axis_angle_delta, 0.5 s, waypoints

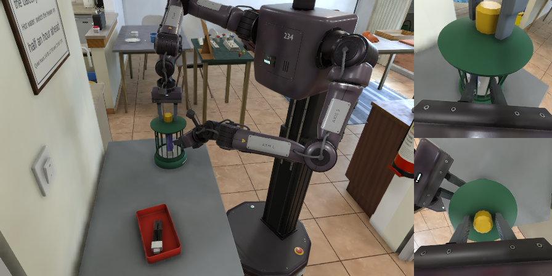R 445 -240 210, 0 0 -100, 86 -51 0, 47. L 428 -189 121, 25 -79 -56, -95 -31 0, 25. Base. Camera 864 635 746, -48 -68 -55, -83 56 3

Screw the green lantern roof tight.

right position: 0.1 0.0 0.0; rotation: 0.00 0.00 1.00 67.7
left position: -0.1 0.1 -0.5; rotation: 0.71 0.70 -0.06 0.3; gripper: 1.5
base: -0.1 0.0 0.0
